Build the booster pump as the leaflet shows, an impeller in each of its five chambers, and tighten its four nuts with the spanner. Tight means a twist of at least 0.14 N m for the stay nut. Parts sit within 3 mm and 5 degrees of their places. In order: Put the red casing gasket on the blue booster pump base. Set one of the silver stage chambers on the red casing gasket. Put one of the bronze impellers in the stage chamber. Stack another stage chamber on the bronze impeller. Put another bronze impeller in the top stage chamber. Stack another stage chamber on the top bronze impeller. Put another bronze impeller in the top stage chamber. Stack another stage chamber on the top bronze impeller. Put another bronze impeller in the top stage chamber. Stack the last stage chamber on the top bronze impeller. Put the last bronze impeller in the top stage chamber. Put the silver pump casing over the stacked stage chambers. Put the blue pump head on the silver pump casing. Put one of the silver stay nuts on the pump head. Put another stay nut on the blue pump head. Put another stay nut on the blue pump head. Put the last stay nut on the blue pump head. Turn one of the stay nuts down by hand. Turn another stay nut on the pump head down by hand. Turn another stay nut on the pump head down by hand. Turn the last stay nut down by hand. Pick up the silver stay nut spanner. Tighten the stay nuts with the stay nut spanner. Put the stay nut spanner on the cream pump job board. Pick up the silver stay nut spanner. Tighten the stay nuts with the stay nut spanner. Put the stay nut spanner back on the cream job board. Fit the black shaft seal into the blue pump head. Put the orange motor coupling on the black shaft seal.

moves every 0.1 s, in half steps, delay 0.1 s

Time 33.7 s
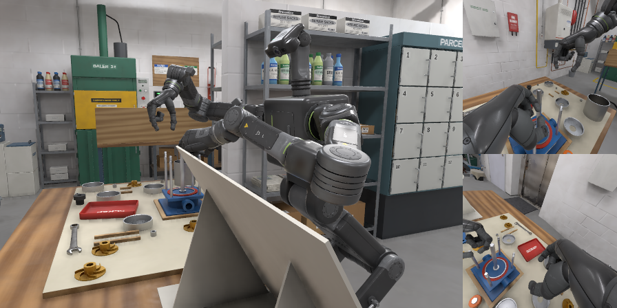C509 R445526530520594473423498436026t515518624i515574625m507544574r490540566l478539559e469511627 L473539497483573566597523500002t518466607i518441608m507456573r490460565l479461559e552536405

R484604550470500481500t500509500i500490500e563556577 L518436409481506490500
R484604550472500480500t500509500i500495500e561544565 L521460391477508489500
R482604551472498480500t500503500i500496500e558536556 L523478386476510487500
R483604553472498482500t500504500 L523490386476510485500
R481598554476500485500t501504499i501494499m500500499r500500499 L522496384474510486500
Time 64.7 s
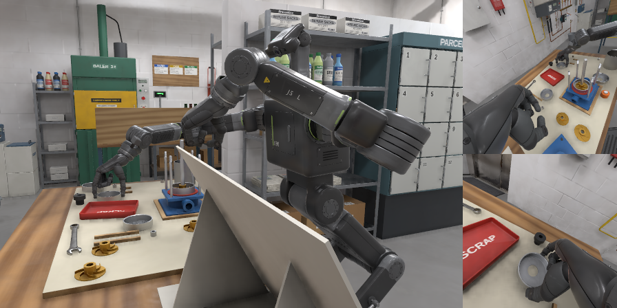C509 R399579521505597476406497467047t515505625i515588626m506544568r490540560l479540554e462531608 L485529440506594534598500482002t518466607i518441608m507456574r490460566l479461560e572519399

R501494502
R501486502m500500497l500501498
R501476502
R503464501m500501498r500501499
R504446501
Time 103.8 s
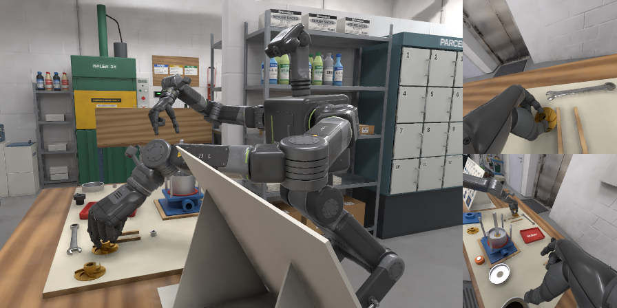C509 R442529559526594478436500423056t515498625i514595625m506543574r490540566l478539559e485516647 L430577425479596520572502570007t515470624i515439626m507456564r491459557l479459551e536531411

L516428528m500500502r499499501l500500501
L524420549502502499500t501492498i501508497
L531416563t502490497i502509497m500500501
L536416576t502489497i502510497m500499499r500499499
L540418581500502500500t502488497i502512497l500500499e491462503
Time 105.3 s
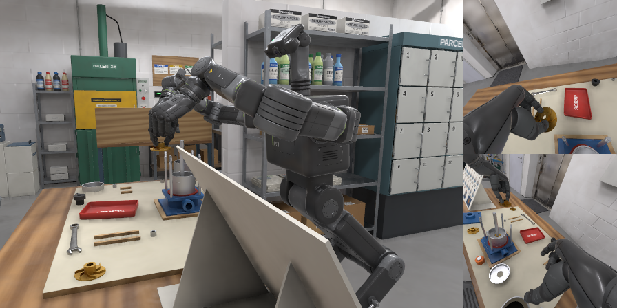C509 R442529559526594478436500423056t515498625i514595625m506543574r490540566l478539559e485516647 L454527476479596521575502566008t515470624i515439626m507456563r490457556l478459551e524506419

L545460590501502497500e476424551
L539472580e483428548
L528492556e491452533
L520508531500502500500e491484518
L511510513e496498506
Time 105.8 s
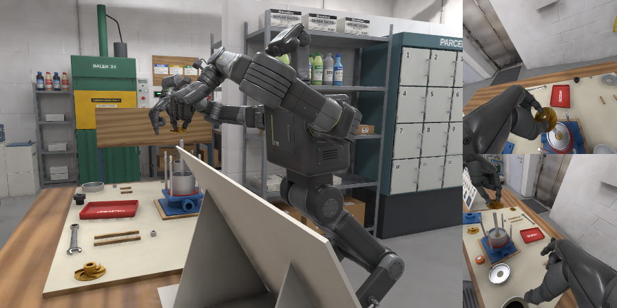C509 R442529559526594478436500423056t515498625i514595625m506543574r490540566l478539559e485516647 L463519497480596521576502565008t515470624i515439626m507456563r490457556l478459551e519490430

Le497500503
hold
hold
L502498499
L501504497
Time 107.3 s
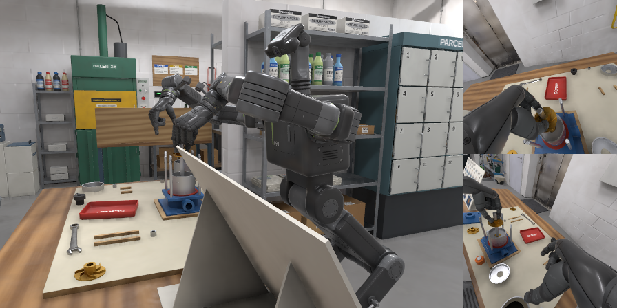C509 R442529559526594478436500423056t515498625i514595625m506543574r490540566l478539559e485516647 L464539498480595522577501564008t515470624i515439626m507456563r490457556l478459551e516500429

L504558499
L504546499
L504534499
L502524499
L502516499
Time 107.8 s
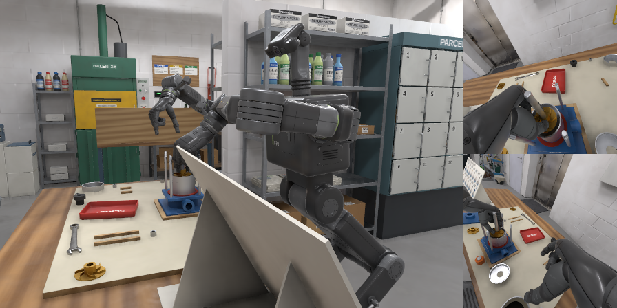C509 R442529559526594478436500423056t515498625i514595625m506543574r490540566l478539559e485516647 L464553498480595522577501564008t515470624i515439626m507456563r490457556l478459551e515508428

L502510499
L504504499
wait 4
Lt502491498i502510497
Lt501497499i501503499
Lt500501500i500499500
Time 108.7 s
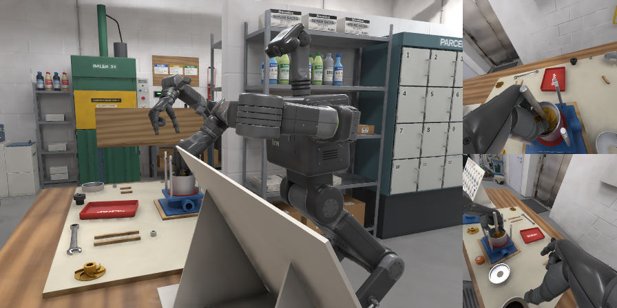C509 R442529559526594478436500423056t515498625i514595625m506543574r490540566l478539559e485516647 L464556498480595522577501564008t516470625i516439626m507456563r490457556l478459551e515509428

Lt500501500
Lt499502500i499498500
Lt500502500
Lt500506500i500493500m500500502r500501501l500501501
Lt500506500i500495500m500503504r500503503l501502503
Lt499506500m500500505r500502506l501502505
Li500500499m499500506r500501504l501501503
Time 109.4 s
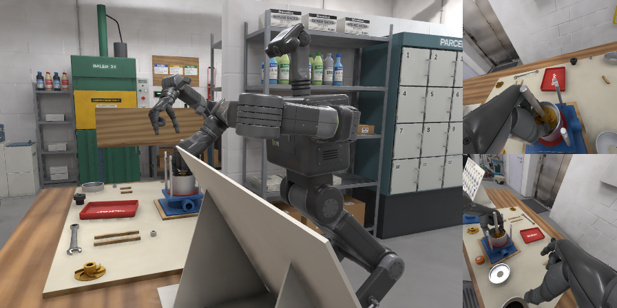C509 R442529559526594478436500423056t515498625i514595625m506543574r490540566l478539559e485516647 L464556498480595522577501564017t516476625i515431626m507457565r490459558l478460553e515509428

Lm499500506r500500503l500500502
Lm500500502r500500502l500500502
Lm500500502r500500502
Lm500500502r500500502
Lt500500499m500500502r500500502l501500502
Lm500500502r500500502
Lt499499500m500499502r500500502
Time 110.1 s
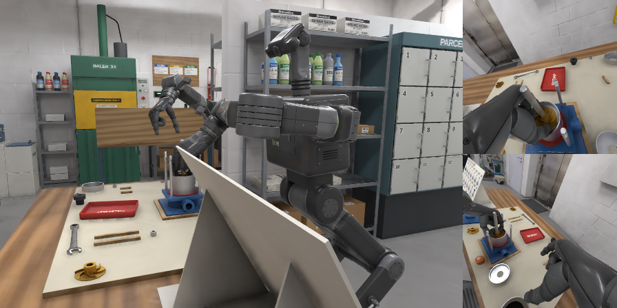C509 R442529559526594478436500423056t515498625i514595625m506543574r490540566l478539559e485516647 L464556499480595522577501564019t515478624i515432625m506457572r490460565l479461558e515509428

Lt500498500l500500501
L501500497t500497501
Lt500497500
Lt500497500
Lt500497500i500503500
Lt501493499i501507499m500500498r500500498l501499498
Lt500490498i501511498m500500497r500500497
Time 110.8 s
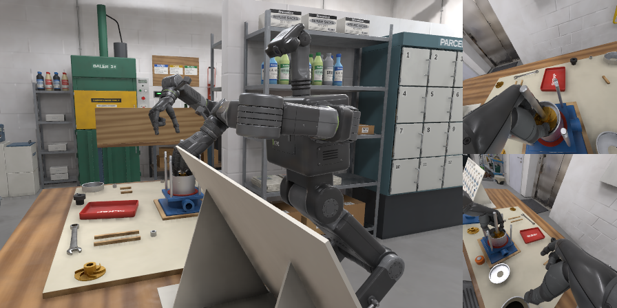C509 R442529559526594478436500423056t515498625i514595625m506543574r490540566l478539559e485516647 L464556498480595522577501564016t515475624i515432625m506456574r490460566l478461559e515509428

R506500494t500497500i501503500 L504492499t500493498i500506498m500500497l501500497
R516506486 L504480499t499504501i499494501m500500502r500500502l500500502
R529522475 L502458499t499506501i499492501m500500502r500500502l500500502
R540544464 L501436497i499492501m500500502r500500502l500500502e505460502
R548566455499498503500 L509418490501506502500t500502500i500498500m500500501r500500501
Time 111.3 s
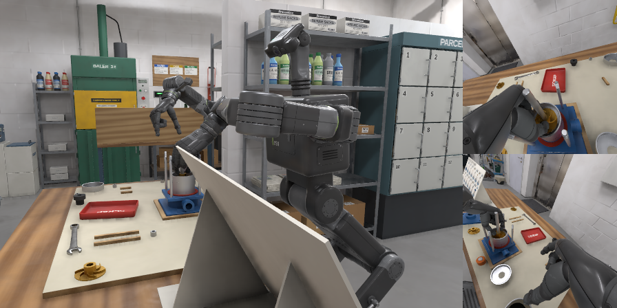C509 R444531556526594478436500423061t515495625i515598625m506543574r490540566l478539559e485516647 L464553498480595522577501564014t515473624i515433625m507456573r490460565l479461559e515508428

R550586450 L523408475501518502500
R552596450499498503500 L541416454503528501500i500502500
R552600450499498503500 L552436433502536499500t500499500
R549594453e494520494 L555456421502538499500
R547586458499498503500 L553470417503538501500e623520422
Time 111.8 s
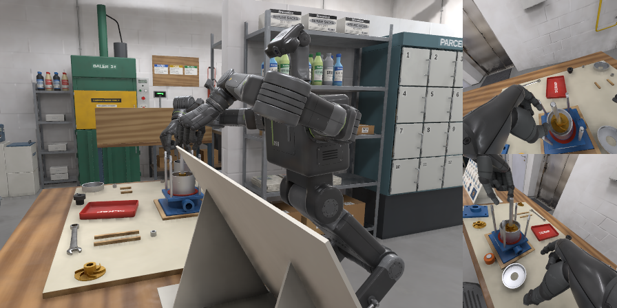C509 R456552545525594478437498423061t515495625i515598625m506543574r490540566l478539559e485522647 L470534491483595526586501551016t515475624i515431625m507456574r490460566l479461559e528501417

R537568466 L548480419503538501500
R529548475499500503500 L543486417503540501500
R518528485 L539492414502540499500
R508510493 L534494411502540499500
L526494406502540499500
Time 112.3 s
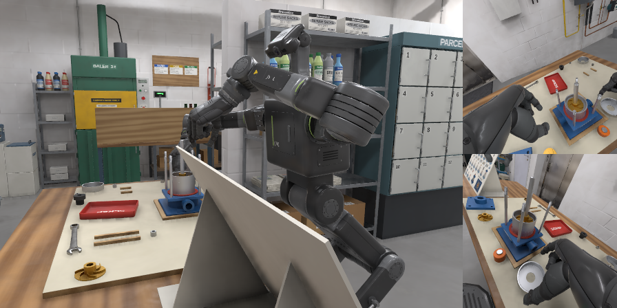C509 R464568538524594477437497422061t515495625i515598625m506543574r490540566l478539559e483526645 L482529471492594532598501521016t515474624i515432625m507456574r490460566l479461559e558508402

R500498500 L518496400502540499500
L509498399502536499500
L499500409500532500500
L495500425500524500500
L492500448500516500500
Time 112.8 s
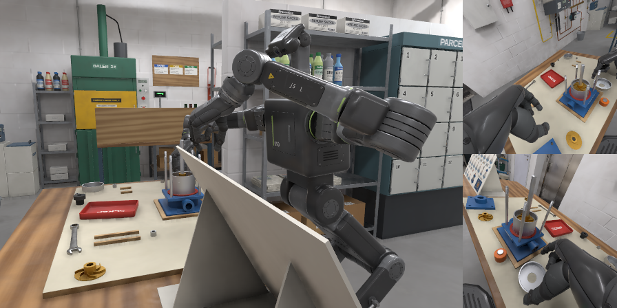C509 R464568537523594477437497422061t515495625i515598625m506543574r490540566l478539559e483526645 L486529447503594535600500490016t515474624i515432625m507456574r490460566l479461559e575514399

L494500470
L498498488497504499500e500492500
Le498492501
hold
L501500502
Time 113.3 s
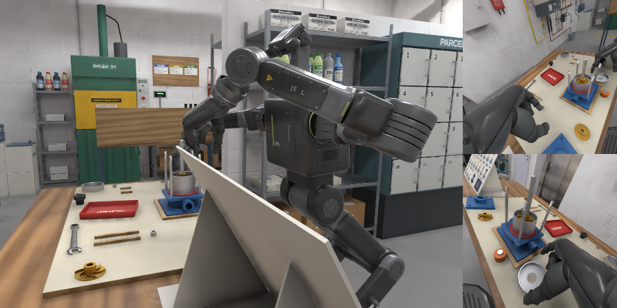C509 R464568537523594477437497422061t515495625i515598625m506543574r490540566l478539559e483526645 L485529440506594534598500482016t515474624i515432625m507456574r490460566l479461559e575514399

hold
hold
R501498502 L499498503
hold
hold
hold
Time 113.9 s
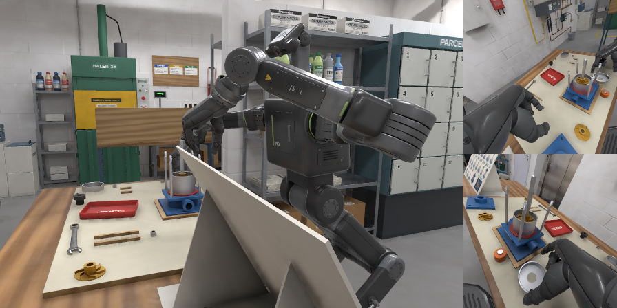C509 R464568537524594477437497422061t515495625i515598625m506543574r490540566l478539559e483526645 L485529440506594534598500482016t515474624i515432625m507456574r490460566l479461559e574514399

R499508503
R499518503
R499530503
R500538500 L501500502
R500538500
R500532500
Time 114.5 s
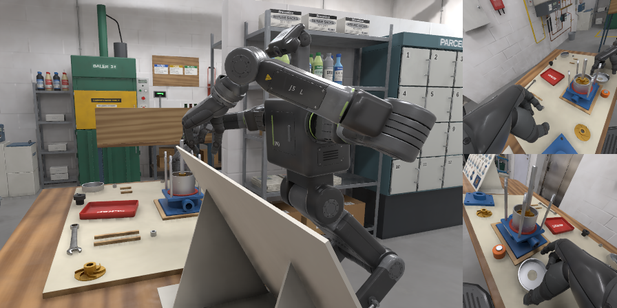C509 R463573538524594477437497422061t515495625i515598625m506543574r490540566l478539559e483528645 L485529440506594534598500482016t515474624i515432625m507456574r490460566l479461559e574514399

R501524502
R501518502
hold
R500502500
hold
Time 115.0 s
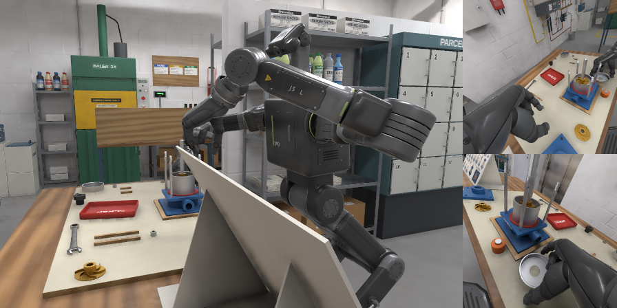C509 R463579538524594477437497422061t515495625i515598625m506543574r490540566l478539559e484530645 L485529440506594534598500482016t515474624i515432625m507456574r490460566l479461559e574514399

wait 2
Rt500504500i500494500
hold
Ri500495500
Rt500503500i500495500
Rt500503500i500494500
Rt500503500i500499500
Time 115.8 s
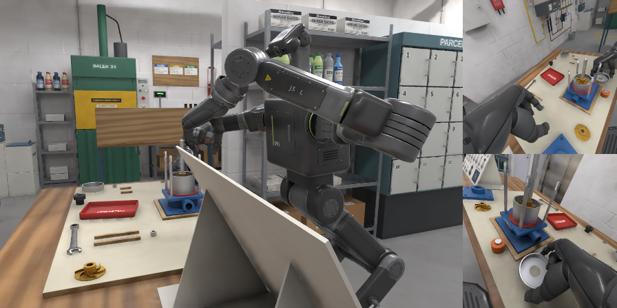C509 R463579537524594477437497422052t515500625i515591625m506543574r490540566l478539559e484530645 L485529440506594534598500482016t515474624i515432625m507456574r490460566l479461559e574514399

Rt500503499
Rt500501500i500496500
Rt500505500i500490500m500500498r500500499l501500499
Rt500510501i500486500m500500497r500500497l501500497
Rt500512501m500500497
Rt501514501i501488500m500500497r500500497
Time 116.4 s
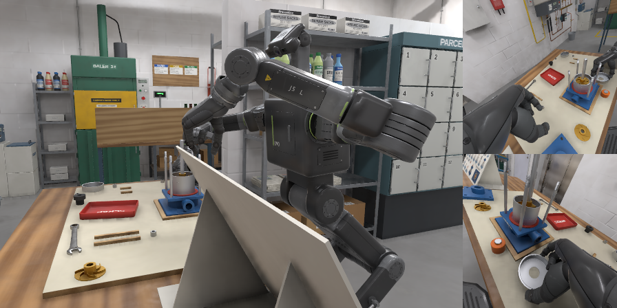C509 R463579537524594477437497422049t515501624i515587625m506543572r490540564l479539557e484530645 L485529440506594534598500482016t515474624i515432625m507456574r490460566l479461559e574514399

Rm500500497r500500497l501501498
Rm500500497l501501498
Rt500513500i501487500m500500497r500500497l500501498
hold
R503492501m500500497r500501497l500500498
R503484501
R500470500m500500497r500501498l500501498
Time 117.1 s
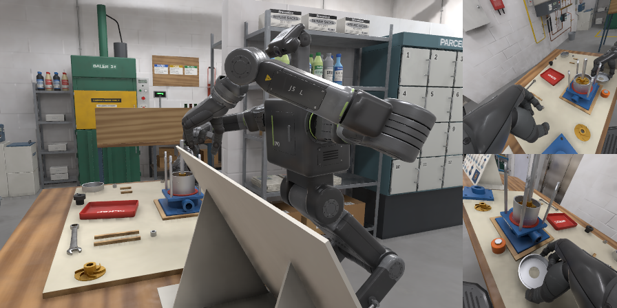C509 R463579538524594477437497422048t515502625i515587625m506543566r490540559l479540553e484530645 L485529440506594534598500482016t515474624i515432625m507456574r490460566l479461559e574514399

R500460500
R500440500
R503422501500502500500m500501499r500501499l500501499
R501402497500510500500
R502388493500522500500
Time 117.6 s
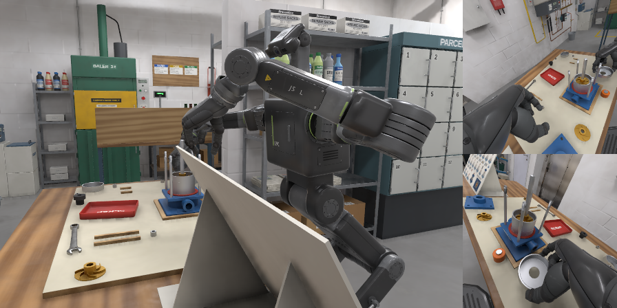C509 R463566537523594477436497423048t515502625i515587625m506544563r490542557l478542551e483526645 L485529440506594534598500482016t515474624i515432625m507456574r490460566l479461559e574514399

R503384484500532500500m500501500r499501499
R504388475500538500500e461458463
R502398465500540500500e451452445
R502402459500540500500e445446428
R503412448502540499500e439444413
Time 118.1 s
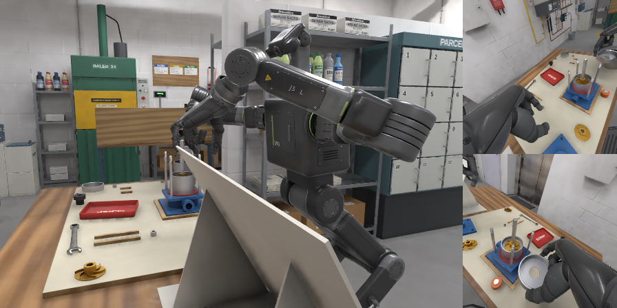C509 R463540532515594471417496444049t515502625i515587625m506545563r490542556l478542551e476517638 L485529440506594534598500482016t515474624i515432625m507456574r490460566l479461559e574514399

R504420439502540499500
R504432422500540500500
R505444411500540500500
R505466407500534500500
R503480414500528500500
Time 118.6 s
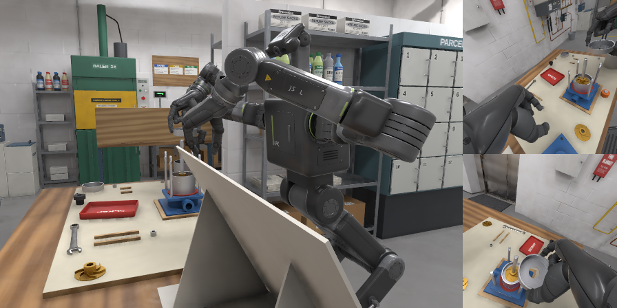C509 R463523514506595468403497474049t515502625i515587625m506545563r490542556l478542551e463503612 L485529440506594534598500482016t515474624i515432625m507456574r490460566l479461559e574514399

R504494433498520501500
R502498459498512501500e497482444 L501496504
R502500482e500490475
Re501494491
hold
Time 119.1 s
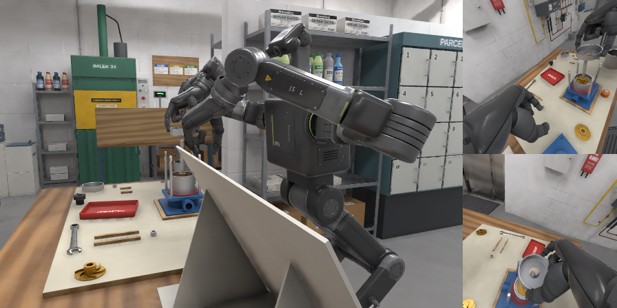C509 R464522501502595467401497487049t515502625i515587625m506545563r490542556l478542551e460496592 L485529440506594534598500482016t515474624i515432625m507456574r490460566l479461559e574514399

hold
hold
hold
R501498504
R502498506
R502498506500502500500
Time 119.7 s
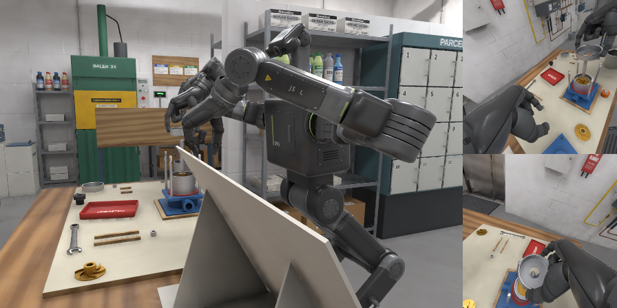C509 R464522501502594467401497486049t515502625i515587625m506545563r490542556l478542551e460496592 L485529440506594534598500482016t515474624i515432625m507456574r490460566l479461559e574514399

hold
hold
hold
R499504503498502501500t502513500r500501500
R496512501494506502500
R496522501
